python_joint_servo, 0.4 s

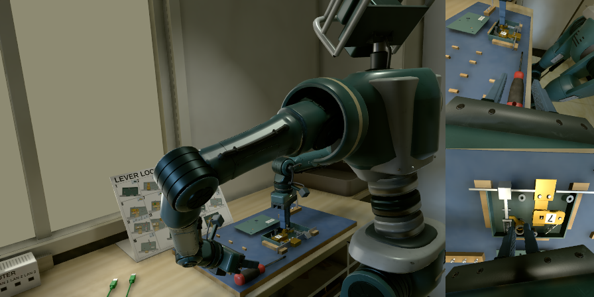R joints 52 21 -83 102 -126 89 64, 360 -29 59, 0 0 -100, -25 97 0, 17. L joints 30 81 -83 104 -25 46 -129, 258 255 77, 0 -87 -49, -100 0 0, 50. Torso joints 487. Base. Camera -350 806 550, 76 -62 -19, -64 -77 -7
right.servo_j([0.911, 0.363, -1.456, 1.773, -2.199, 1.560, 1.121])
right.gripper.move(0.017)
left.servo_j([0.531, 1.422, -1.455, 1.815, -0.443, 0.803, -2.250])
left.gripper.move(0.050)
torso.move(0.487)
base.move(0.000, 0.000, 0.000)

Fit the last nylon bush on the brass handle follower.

right.servo_j([0.907, 0.362, -1.460, 1.767, -2.202, 1.553, 1.112])
right.gripper.move(0.010)
left.servo_j([0.532, 1.422, -1.456, 1.815, -0.445, 0.802, -2.247])
